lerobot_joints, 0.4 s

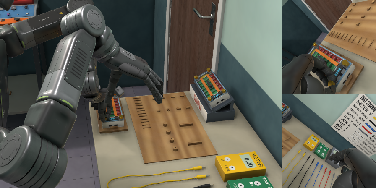R joints 126 56 -76 114 -91 99 -123, 435 -230 357, 0 0 -100, 100 0 0, 96, tips 15 -12 123, 21 106 124, 4 106 125, -13 107 122, -28 104 102. L joints 110 22 -117 121 79 -100 163, 395 138 50, -1 0 -100, -42 -91 0, 4, tips 15 -38 123, 24 -58 124, 5 -57 123, -10 -40 63, -21 -39 57. Torso joints 218. Base. Camera 300 -1028 856, 16 84 -52, 98 -19 0
{"right_j1.pos": 125.9, "right_j2.pos": 56.2, "right_j3.pos": -76.0, "right_j4.pos": 114.2, "right_j5.pos": -90.8, "right_j6.pos": 98.6, "right_j7.pos": -122.6, "right_grip.pos": 100, "right_thumb_x.pos": 15.0, "right_thumb_y.pos": -12.0, "right_thumb_z.pos": 123.1, "right_index_x.pos": 21.1, "right_index_y.pos": 105.6, "right_index_z.pos": 124.2, "right_middle_x.pos": 4.0, "right_middle_y.pos": 106.2, "right_middle_z.pos": 125.3, "right_ring_x.pos": -12.5, "right_ring_y.pos": 106.7, "right_ring_z.pos": 121.6, "right_little_x.pos": -28.1, "right_little_y.pos": 104.4, "right_little_z.pos": 102.2, "left_j1.pos": 110.1, "left_j2.pos": 21.6, "left_j3.pos": -116.5, "left_j4.pos": 121.1, "left_j5.pos": 79.2, "left_j6.pos": -100.4, "left_j7.pos": 163.1, "left_grip.pos": 5, "left_thumb_x.pos": 15.1, "left_thumb_y.pos": -38.1, "left_thumb_z.pos": 123.4, "left_index_x.pos": 23.9, "left_index_y.pos": -58.4, "left_index_z.pos": 124.3, "left_middle_x.pos": 5.0, "left_middle_y.pos": -56.6, "left_middle_z.pos": 123.0, "left_ring_x.pos": -9.6, "left_ring_y.pos": -40.1, "left_ring_z.pos": 62.6, "left_little_x.pos": -20.8, "left_little_y.pos": -39.2, "left_little_z.pos": 56.5, "t1.pos": 218.0, "forward.pos": 0.0, "left.pos": 0.0, "turn_left.pos": 0.0}

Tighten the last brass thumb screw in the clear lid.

{"right_j1.pos": 125.7, "right_j2.pos": 56.2, "right_j3.pos": -76.1, "right_j4.pos": 114.3, "right_j5.pos": -91.0, "right_j6.pos": 98.4, "right_j7.pos": -122.6, "right_grip.pos": 100, "right_thumb_x.pos": 14.9, "right_thumb_y.pos": -11.9, "right_thumb_z.pos": 123.1, "right_index_x.pos": 21.1, "right_index_y.pos": 105.6, "right_index_z.pos": 124.3, "right_middle_x.pos": 3.9, "right_middle_y.pos": 106.2, "right_middle_z.pos": 125.3, "right_ring_x.pos": -12.6, "right_ring_y.pos": 106.7, "right_ring_z.pos": 121.6, "right_little_x.pos": -28.2, "right_little_y.pos": 104.3, "right_little_z.pos": 102.2, "left_j1.pos": 118.0, "left_j2.pos": 37.0, "left_j3.pos": -128.6, "left_j4.pos": 137.9, "left_j5.pos": 45.8, "left_j6.pos": -74.4, "left_j7.pos": 118.8, "left_grip.pos": 0, "left_thumb_x.pos": 18.2, "left_thumb_y.pos": -63.7, "left_thumb_z.pos": 112.2, "left_index_x.pos": 21.0, "left_index_y.pos": -45.8, "left_index_z.pos": 119.4, "left_middle_x.pos": 5.7, "left_middle_y.pos": -48.7, "left_middle_z.pos": 119.7, "left_ring_x.pos": -9.6, "left_ring_y.pos": -40.1, "left_ring_z.pos": 58.7, "left_little_x.pos": -20.6, "left_little_y.pos": -39.3, "left_little_z.pos": 53.2, "t1.pos": 219.2, "forward.pos": 0.0, "left.pos": 0.0, "turn_left.pos": 0.0}
